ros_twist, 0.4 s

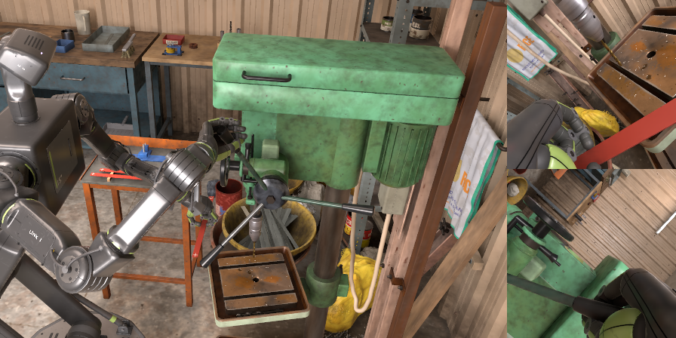R 595 -132 1330, 82 58 -2, -57 81 -14, 0, tips 18 54 119, 19 61 126, 6 42 121, -11 45 119, -27 50 109. L 457 205 783, 10 4 -99, -99 -4 -10, 7, tips 17 -31 107, 19 -61 108, 6 -45 63, -10 -43 56, -22 -42 51. Base. Camera 634 -1088 1864, -1 84 -54, 100 4 4

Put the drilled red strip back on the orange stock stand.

right_twist: {linear: {x: 0.000, y: 0.001, z: 0.000}, angular: {x: 0.00, y: 0.00, z: 0.00}}
right_gripper: {position: 0.000}
right_thumb: {thumb_x: 0.000, thumb_y: 0.000, thumb_z: 0.000}
right_index: {index_x: 0.000, index_y: 0.000, index_z: 0.000}
right_middle: {middle_x: -0.001, middle_y: 0.006, middle_z: 0.004}
right_ring: {ring_x: 0.000, ring_y: 0.000, ring_z: 0.000}
right_little: {little_x: 0.000, little_y: 0.000, little_z: 0.000}
left_twist: {linear: {x: -0.073, y: 0.275, z: 0.057}, angular: {x: -0.03, y: -0.13, z: 0.68}}
left_gripper: {position: 0.000}
left_thumb: {thumb_x: 0.000, thumb_y: 0.000, thumb_z: 0.000}
left_index: {index_x: 0.000, index_y: 0.000, index_z: 0.000}
left_middle: {middle_x: 0.000, middle_y: 0.000, middle_z: 0.000}
left_ring: {ring_x: 0.000, ring_y: 0.000, ring_z: 0.000}
left_little: {little_x: 0.000, little_y: 0.000, little_z: 0.000}
cmd_vel: {linear: {x: 0.000, y: 0.000}, angular: {z: 0.000}}
